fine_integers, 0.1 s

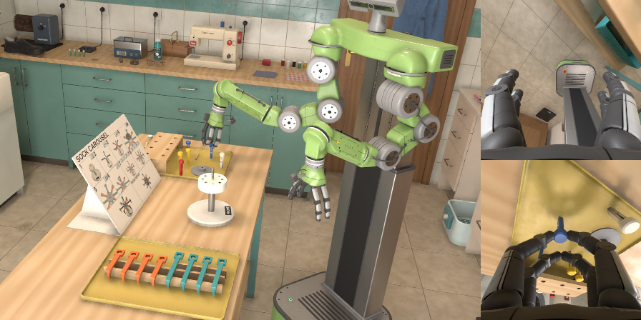R 407 -502 939, 24 -5 -97, 18 98 0, 16, tips 18 -16 146, 18 16 146, -18 6 142, -18 -6 142. L 393 176 988, 0 0 -100, 0 -100 0, 126, tips 18 74 147, 18 -74 147, -18 -74 147, -18 74 147. Base. Camera 1369 1246 1809, -49 -76 -43, -85 52 7
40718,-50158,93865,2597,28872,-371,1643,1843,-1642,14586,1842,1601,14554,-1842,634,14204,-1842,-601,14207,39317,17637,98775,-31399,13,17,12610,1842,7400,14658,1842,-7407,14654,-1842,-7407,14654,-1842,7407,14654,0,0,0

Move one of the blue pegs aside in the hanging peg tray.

40734,-50185,96469,2600,28873,-372,115,1843,-291,14120,1842,-199,13854,-1842,-137,13990,-1842,177,13992,39304,17648,98779,-31407,12,0,12610,1842,7400,14658,1842,-7407,14654,-1842,-7407,14654,-1842,7407,14654,0,-1,2
